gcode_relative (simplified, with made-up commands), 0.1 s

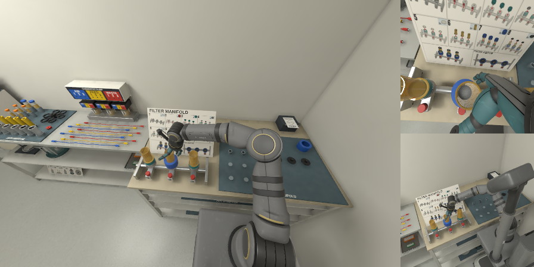R 378 373 966, -41 54 -74, 69 -35 -64, 81, tips 13 -31 89, 18 110 89, 3 111 91. Base. Camera 19 168 1550, 68 8 -73, 11 -99 0

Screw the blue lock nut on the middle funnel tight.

G91 G1 X-2.5 Y0.2 Z0.2 A-2.4 B1.6 C0.0 S80.6
